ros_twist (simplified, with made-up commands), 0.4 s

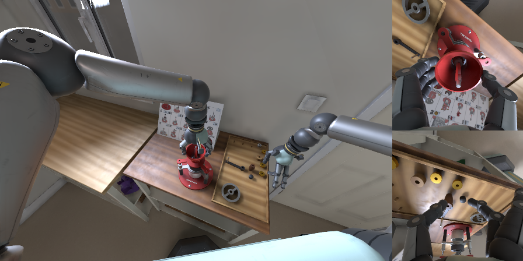R 422 -416 96, 4 25 -97, -99 10 -1, 40, tips 0 -30 145, 23 102 129, 0 28 147, -23 102 129. L 484 -58 211, 1 -1 -100, 1 100 -1, 85, tips 0 54 145, 23 -43 147, 0 -49 147, -23 -43 147. Base. Camera 136 -14 698, 70 -9 -71, -13 -99 0

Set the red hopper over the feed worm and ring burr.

right_twist: {linear: {x: 0.000, y: 0.000, z: 0.000}, angular: {x: 0.00, y: 0.00, z: 0.00}}
right_gripper: {position: 0.040}
right_thumb: {thumb_x: 0.000, thumb_y: 0.000, thumb_z: 0.000}
right_index: {index_x: 0.000, index_y: 0.000, index_z: 0.000}
right_middle: {middle_x: 0.000, middle_y: 0.000, middle_z: 0.000}
right_ring: {ring_x: 0.000, ring_y: 0.000, ring_z: 0.000}
left_twist: {linear: {x: -0.001, y: -0.001, z: -0.031}, angular: {x: -0.02, y: 0.01, z: 0.00}}
left_gripper: {position: 0.070}
left_thumb: {thumb_x: 0.000, thumb_y: 0.000, thumb_z: 0.000}
left_index: {index_x: 0.000, index_y: 0.000, index_z: 0.000}
left_middle: {middle_x: 0.000, middle_y: 0.000, middle_z: 0.000}
left_ring: {ring_x: 0.000, ring_y: 0.000, ring_z: 0.000}
cmd_vel: {linear: {x: 0.000, y: 0.000}, angular: {z: 0.000}}
